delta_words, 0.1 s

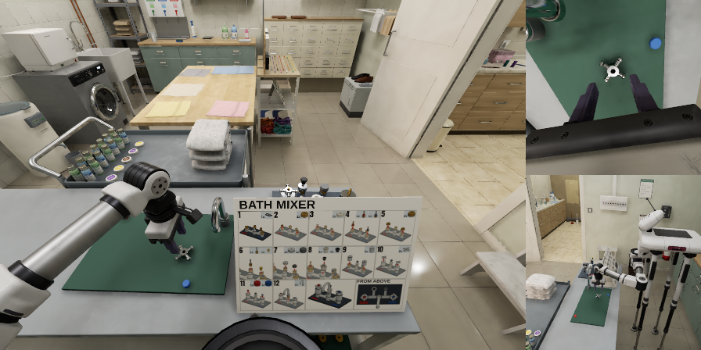R -234 505 302, 0 100 0, -2 0 -100, 49. Base. Camera 1461, 0 66 75, 100 0 0

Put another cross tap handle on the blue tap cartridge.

R down 4 B500500500
